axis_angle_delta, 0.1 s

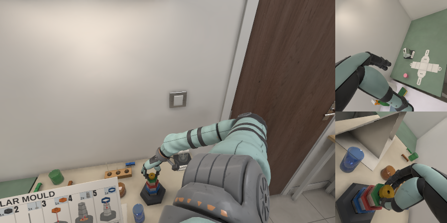R 262 -473 143, -1 -1 -100, 88 48 -1, 24, tips 12 22 104, 20 58 106, 6 58 105. L 305 469 598, 0 0 -100, -100 0 0, 81, tips 13 10 103, 18 -89 104, 3 -90 105. Base. Head -67 33. Camera 23 -82 788, 32 -77 -55, -92 -39 0

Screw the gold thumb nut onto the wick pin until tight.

right position: 0.1 0.4 -0.1; rotation: 0.01 -0.03 -1.00 17.0; gripper: 0.9; thumb: 0.2 1.2 -0.3; index: -0.1 -0.7 -0.2; middle: 0.0 -0.6 -0.2
left position: 0.2 0.0 -0.1; rotation: 0.10 0.99 -0.08 0.1
base: 0.0 0.0 0.0
head: 0.1 0.0
